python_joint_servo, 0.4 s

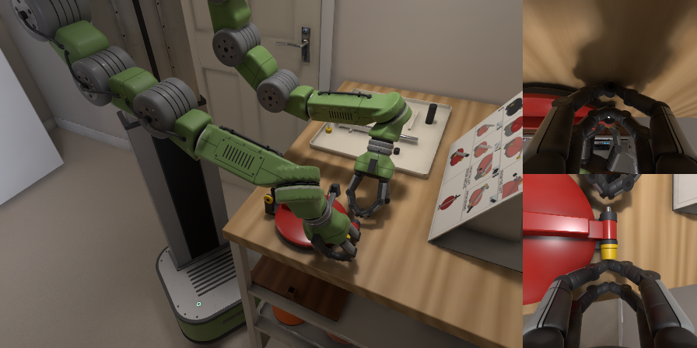R joints -26 39 27 15 43 -78 10, 618 161 32, 10 41 -90, 82 47 31, 0, tips 18 -7 143, 18 2 143, -18 3 143, -18 -7 143. L joints 28 4 30 63 76 -117 -135, 550 281 26, 30 -51 -81, 87 49 1, 11, tips 19 14 146, 18 -13 146, -18 -5 145, -18 5 145. Torso joints 803. Base. Camera 968 -202 671, -68 35 -64, 51 86 -7
right.servo_j([-0.462, 0.673, 0.479, 0.270, 0.748, -1.358, 0.169])
right.gripper.move(0.000)
right.move_thumb(0.018, -0.007, 0.143)
right.move_index(0.018, 0.002, 0.143)
right.move_middle(-0.018, 0.003, 0.143)
right.move_ring(-0.018, -0.007, 0.143)
left.servo_j([0.492, 0.076, 0.528, 1.105, 1.320, -2.042, -2.364])
left.gripper.move(0.011)
left.move_thumb(0.019, 0.014, 0.146)
left.move_index(0.018, -0.013, 0.146)
left.move_middle(-0.018, -0.005, 0.145)
left.move_ring(-0.018, 0.005, 0.145)
torso.move(0.803)
base.move(0.000, 0.000, 0.000)

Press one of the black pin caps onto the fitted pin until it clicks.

right.servo_j([-0.477, 0.671, 0.481, 0.270, 0.741, -1.351, 0.181])
right.move_thumb(0.018, 0.005, 0.136)
right.move_index(0.018, -0.016, 0.131)
right.move_middle(-0.018, -0.015, 0.130)
right.move_ring(-0.018, 0.012, 0.132)
left.servo_j([0.472, 0.081, 0.525, 1.104, 1.310, -2.024, -2.357])
left.gripper.move(0.000)
left.move_thumb(0.018, -0.004, 0.137)
left.move_index(0.018, 0.014, 0.131)
left.move_middle(-0.018, 0.020, 0.130)
left.move_ring(-0.018, -0.020, 0.130)
